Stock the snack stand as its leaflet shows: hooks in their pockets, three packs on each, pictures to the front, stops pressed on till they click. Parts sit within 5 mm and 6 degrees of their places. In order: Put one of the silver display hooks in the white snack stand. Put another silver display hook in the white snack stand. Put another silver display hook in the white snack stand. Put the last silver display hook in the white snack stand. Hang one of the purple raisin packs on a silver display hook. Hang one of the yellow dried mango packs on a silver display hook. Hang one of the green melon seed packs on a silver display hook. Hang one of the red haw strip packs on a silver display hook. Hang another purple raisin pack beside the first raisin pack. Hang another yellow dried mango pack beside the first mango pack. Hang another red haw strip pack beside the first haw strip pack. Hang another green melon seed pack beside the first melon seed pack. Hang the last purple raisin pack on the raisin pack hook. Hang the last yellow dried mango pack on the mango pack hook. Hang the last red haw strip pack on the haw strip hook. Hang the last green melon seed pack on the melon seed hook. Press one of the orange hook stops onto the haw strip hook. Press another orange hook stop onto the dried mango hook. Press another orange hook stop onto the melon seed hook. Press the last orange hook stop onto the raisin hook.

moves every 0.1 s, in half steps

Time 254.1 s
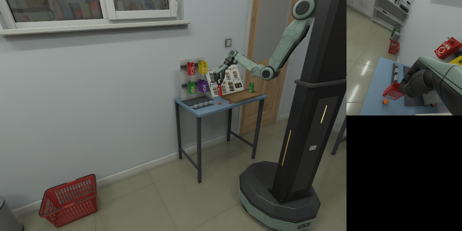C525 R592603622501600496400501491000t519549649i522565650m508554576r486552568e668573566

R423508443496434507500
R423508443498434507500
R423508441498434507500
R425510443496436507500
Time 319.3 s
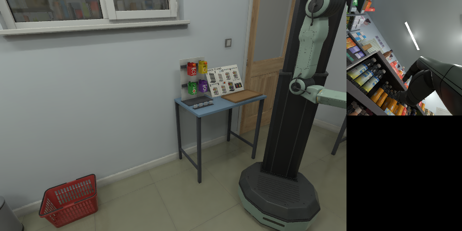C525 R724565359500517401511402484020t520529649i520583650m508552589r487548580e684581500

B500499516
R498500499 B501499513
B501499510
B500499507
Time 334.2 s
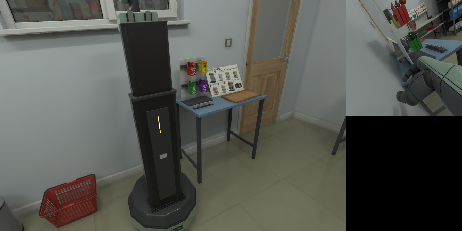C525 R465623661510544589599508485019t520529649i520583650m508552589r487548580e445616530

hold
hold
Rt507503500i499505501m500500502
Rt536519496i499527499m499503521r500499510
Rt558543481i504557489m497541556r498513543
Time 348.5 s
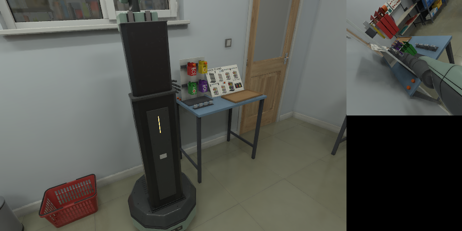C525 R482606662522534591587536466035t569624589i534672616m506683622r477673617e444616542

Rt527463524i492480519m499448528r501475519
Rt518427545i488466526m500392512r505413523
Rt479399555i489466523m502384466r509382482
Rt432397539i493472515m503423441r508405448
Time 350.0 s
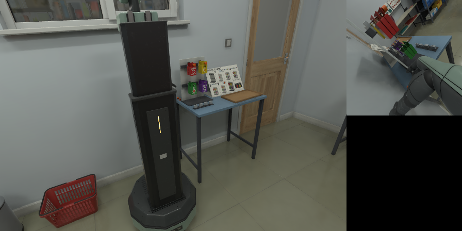C525 R482606662521535591587535466083t519487647i520625648m508553589r486549580e444616542

R505506503483486490500t500510501i500488502
R510508506475478484500t500512501i500486501
R512510507467474477500t500511500i500488500
R512512507462470475500t500511500i500489500
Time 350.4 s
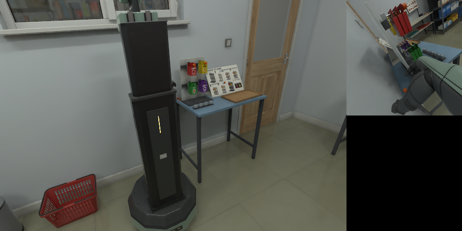C525 R483609663512552584596515477060t520502649i520608650m508553589r486549580e444616543

R513514509460466473500t500511500i500490500
R513514511458464472500t500511500i500489500
R513516509458464472500t500511500i500489500
R513516509458464472500t500510500i500489500
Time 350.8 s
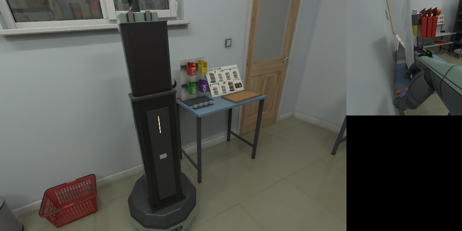C525 R486613665505576565599491504040t520515649i520595650m508553589r486549580e445616546

R511516512458464472500t500510500i500489500
R511516512460464471500t500510500i500490500
R509516512460464471500t500510500i500495500
R511518510458464472500t500499500i500499500
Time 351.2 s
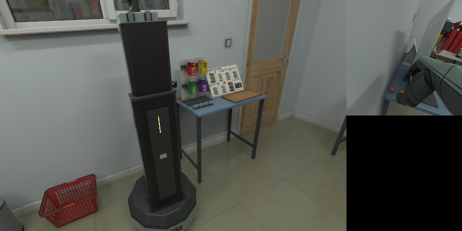C525 R488618666508591539590476536023t519526649i520585650m508553589r486549580e447615553

R511520512458464472500t501505499i501492499m500500499r500500499
R511520512458464472500t500500499i500498500m500500501r500499500
R513522511458466472500t500504500m500500501
R522526513458468474500t500505499i500496499m500500499r500500499
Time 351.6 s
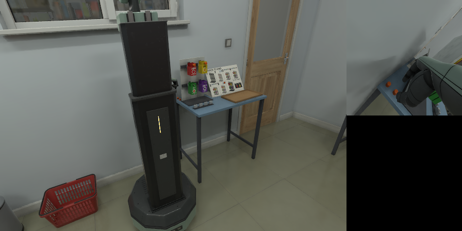C525 R492623668522597511570476567021t520528648i520582650m508552590r486548580e449613560

R531530515459470476500t501514498i502485497m500500496r500500497
R546536519462478479500t500500501i500501500m500501500r500501500
R555542523467488484500t499497501i499506501m500500502r500500501
R546544517479496491500
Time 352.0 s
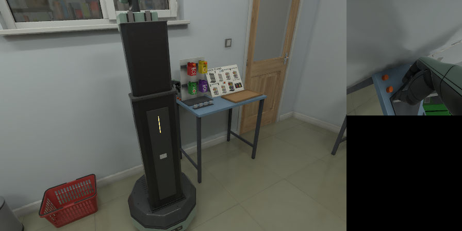C525 R503632671536593489557488581017t520531649i521581650m508553589r486548579e452610570

R529544509489500497500
R513538503
R502530500
R500516498
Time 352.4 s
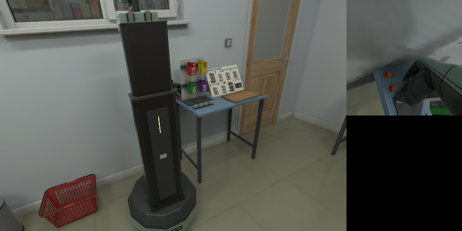C525 R506639671536592485557490581019t519529648i520582650m508552590r486548579e453609572

hold
hold
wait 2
R498516500500500498500
R498530499
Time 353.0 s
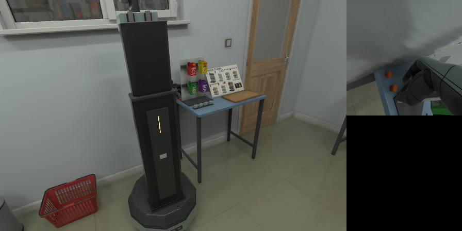C525 R506641671537592486557490581019t519529648i520582650m508552590r486548579e453609571

R498530499
R500526500
R500522500
R500516500
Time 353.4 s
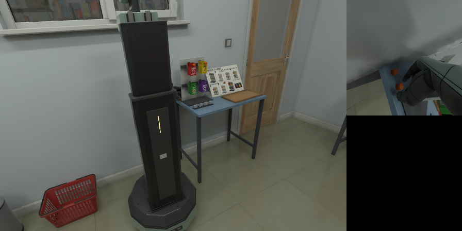C525 R506647671537592485557490581019t519529648i520582650m508552590r486548579e452610570

R500508500
R500502500
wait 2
R500502500t500504500i500497500
R500504502502500500500t500505500i500496500
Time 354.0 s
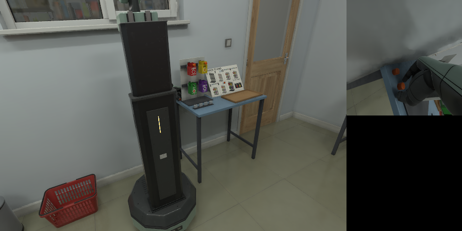C525 R506648671537592486557490581019t519530648i520582650m508552590r486548579e452610569

Ri500496500
Rt501505500i500496500
Ri500496500
Rt501504500i500495500
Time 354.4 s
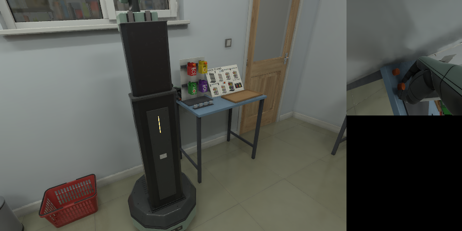C525 R506648672537592486557489581011t518535648i521577650m508552590r486548579e452610569

Rt502504500i501495500
Rt502504500i501495500
Rt502503499i501497499
Rt502508498i501492498m500500497r500500498
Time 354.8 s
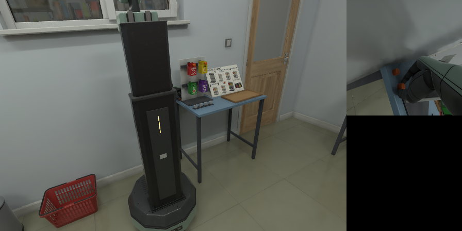C525 R506648672537592486557489581008t518536649i521574651m508552590r486548579e452610569

Rt503514496i502487495m500499496r500500496
Rt503515496i502486496
Rt503516496i502486496m500500496r500500496
Rm500500496r500500497
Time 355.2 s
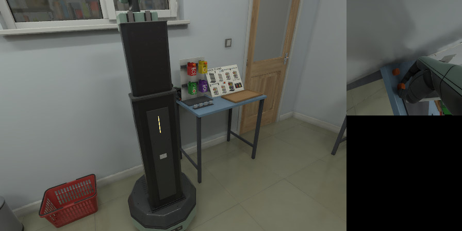C525 R506648672537592486557489581006t518537648i522573650m508552586r486548575e452610569

Rm500500496r500500497
Ri502486495m500500496r500501497
hold
R500498500m500500496r500501497
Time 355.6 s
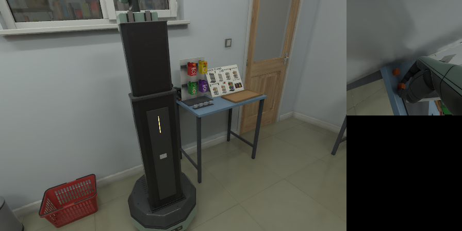C525 R506648672537592486557489581006t518538648i521573650m508552581r486549571e452610569

R500482500
R500462500t503513496i502488496m500500497r500501497
R498442499t502508498i501493498m500501498
R490432494500500502500t502507498i501495498r500502498
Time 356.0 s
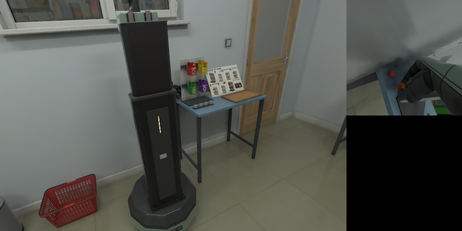C525 R505641671537592487557489581006t519537648i521573650m508552577r486550568e452610570

R460434481507500511500i500494498m500502499
R435440463513502519500t501509498i501491498m500501499
R444448436520510530500t501510497i501489497
R472454414523520542500t501512497i502488497
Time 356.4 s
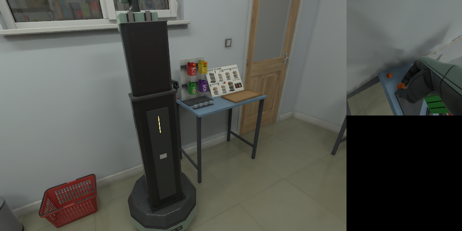C525 R494627663524597496561488578007t519538648i521573650m508554576r486552567e450612563

R510464411520524546500t501514496i502487496
R541472417518526545500t502515496i503485495
R556478428517526541500
R560480435514524540500
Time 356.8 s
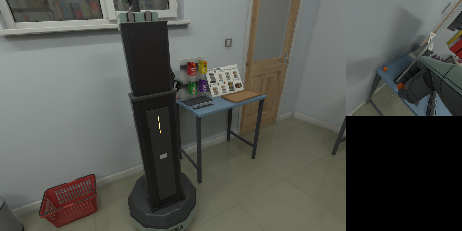C525 R499620646491599511577500564007t519538648i522573650m508554576r486552567e454614553

R563482438514524538500
R566482444516526537500
R569482447516526537500
R572484450516526537500
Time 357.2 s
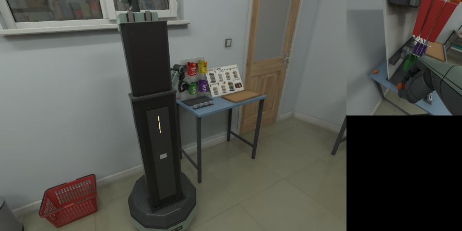C525 R512616634466590527585516550007t519538648i522573650m508554576r486552567e460614551

R575486454516526539500
R580486457517528541500t502513496i501488496
R587486459517530543500t502511497i500490497
R589486461518532545500t502506499i500494499
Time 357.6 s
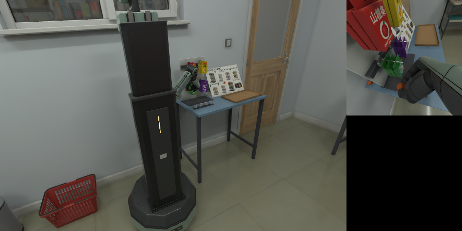C525 R529612625448571548585539535007t518538648i521573650m508554576r486552567e472611549

R584486466519532543500
R574488475520532538500t502507498i501493498
R559488487517528535500t501508498
R540490502514522529500t501507498m500500501r500500501
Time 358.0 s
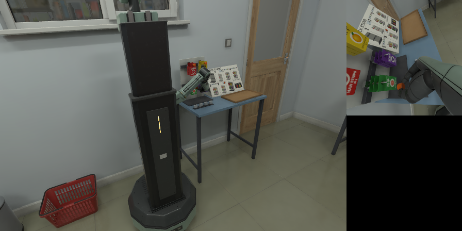C525 R546608620443544569576560524007t519537649i521573650m508554576r486552567e482608547

R516494523509516518500i501494498
R497498538504508509500
R487500536503504503500
R487498528
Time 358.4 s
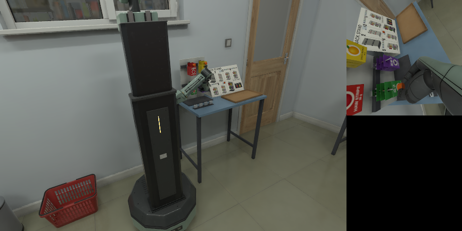C525 R547606627445535576571567521007t519537648i521574650m508554577r486552568e483608548

hold
R499500502
hold
hold
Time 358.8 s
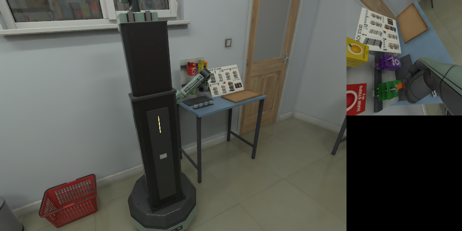C525 R546606629445535576572566521007t519537648i521574650m508554577r486552568e482608549

hold
R498500500
R497500503
R494500508t500507498
R492500508
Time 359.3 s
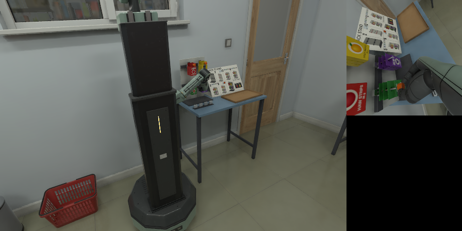C525 R545606630445535576572566521007t519537648i521574650m508554577r486552568e482608549

R494500508
R494500508
R494500508
R494500508500498502500
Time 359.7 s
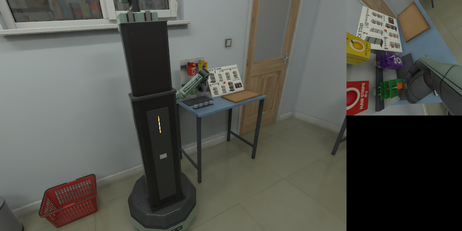C525 R544607631445535576572566521007t518538648i521574650m508554577r486552568e481608549

R494500510
R496500509500500500500
R496500509
R495500512t501508498i501492498
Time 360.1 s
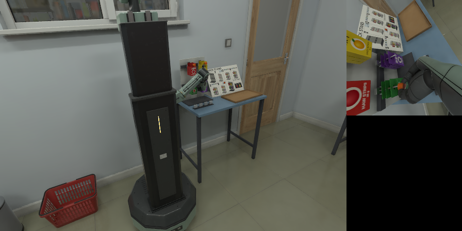C525 R543607633445535576571567522007t518538648i521574650m508554577r486552568e481608550

R493500514t501510498i501490497
R495500512t501506499i501493499m500500499
R496498507
Ri501493498m499500500
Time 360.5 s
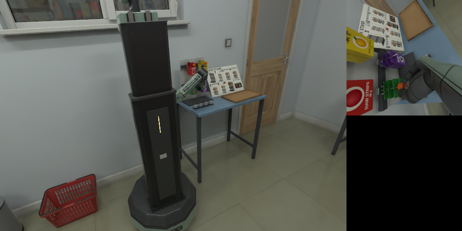C525 R542606635445535576571567522007t518538648i521574650m508554576r486552568e481608551

Rt502508498i501491497
R497502505t502510498i501490497r500500499
Rt503512497i502489497m501500500
R499500502t502514496i502487496
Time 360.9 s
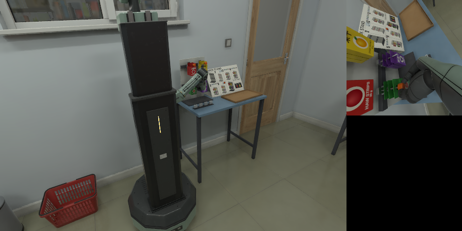C525 R542606635445535576571567522007t518538648i521573650m508554576r486552568e481608551

R500500500t503515496i503485495
R500502498i502485495
R500502498t503512497i502487496m500500499
R500500498t502507498i501492498
